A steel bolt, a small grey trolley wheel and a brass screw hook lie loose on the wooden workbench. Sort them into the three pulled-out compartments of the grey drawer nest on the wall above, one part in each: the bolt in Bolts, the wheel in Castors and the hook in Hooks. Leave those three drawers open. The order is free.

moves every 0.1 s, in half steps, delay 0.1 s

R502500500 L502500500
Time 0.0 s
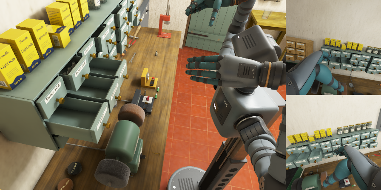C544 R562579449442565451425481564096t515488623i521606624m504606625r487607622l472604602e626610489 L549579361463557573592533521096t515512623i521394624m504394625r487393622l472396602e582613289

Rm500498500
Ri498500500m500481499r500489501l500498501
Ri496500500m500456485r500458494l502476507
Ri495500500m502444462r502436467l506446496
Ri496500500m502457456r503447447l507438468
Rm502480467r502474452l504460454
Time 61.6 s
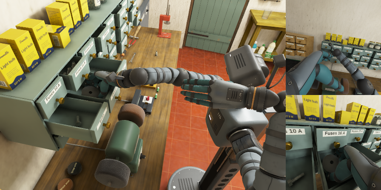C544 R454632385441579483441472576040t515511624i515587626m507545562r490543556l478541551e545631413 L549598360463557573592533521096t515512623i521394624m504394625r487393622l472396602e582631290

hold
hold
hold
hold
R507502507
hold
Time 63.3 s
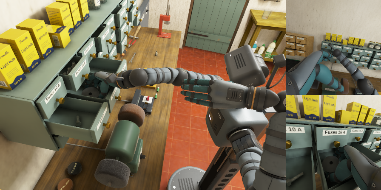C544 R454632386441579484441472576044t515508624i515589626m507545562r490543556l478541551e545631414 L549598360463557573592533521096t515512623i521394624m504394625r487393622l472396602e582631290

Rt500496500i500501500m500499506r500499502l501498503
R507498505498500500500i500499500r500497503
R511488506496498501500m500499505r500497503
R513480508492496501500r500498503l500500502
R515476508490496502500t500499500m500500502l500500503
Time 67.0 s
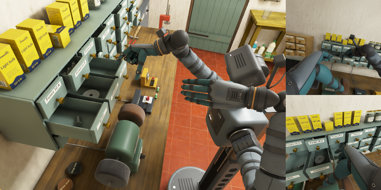C544 R489610398446573457429487569070t515489623i515604624m506543574r490540566l479539560e550620452 L549598361463557573592533521096t515512623i521394624m504394625r487393622l472396602e582632289

hold
hold
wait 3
R502500500
hold
hold
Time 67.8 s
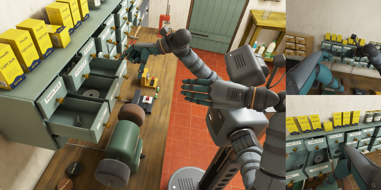C544 R491609398446573457428488569070t515489623i515604624m506543574r490540566l479539560e550620452 L549598361463557573592533521096t515512623i521394624m504394625r487393622l472396602e582632289

hold
hold
hold
hold
hold
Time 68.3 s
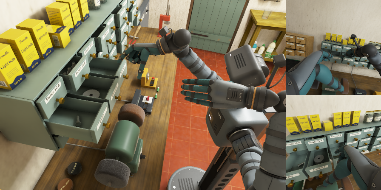C544 R491610398446573457428488569070t515489623i515604624m506543574r490540566l479539560e550620452 L549598361463557573592533521096t515512623i521394624m504394625r487393622l472396602e582632289

hold
hold
hold
hold
hold
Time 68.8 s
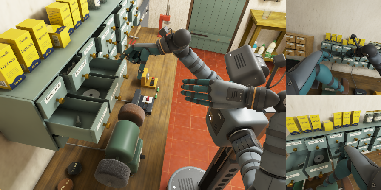C544 R491610398446573457428488569070t515489623i515604624m506543574r490540566l479539560e550620452 L549598361463557573592533521096t515512623i521394624m504394625r487393622l472396602e582632289

done
